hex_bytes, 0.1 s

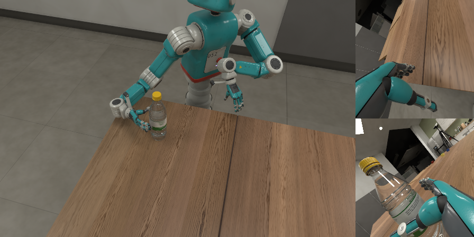R -81 723 694, 99 -16 1, -1 -7 -100, 63, tips 10 -21 74, 14 83 74, 3 83 75, -8 83 72, -19 80 58. L 236 776 816, 0 100 0, -50 0 86, 63, tips 10 8 81, 14 -69 82, 3 -70 83, -8 -70 80, -19 -69 68. Camera 832, 1 73 69, 100 -2 0

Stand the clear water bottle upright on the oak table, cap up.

84C80674E800800800000800800800800800800800800800800800800800800800800800800800800800000800800800800800800800800800800800800800800800
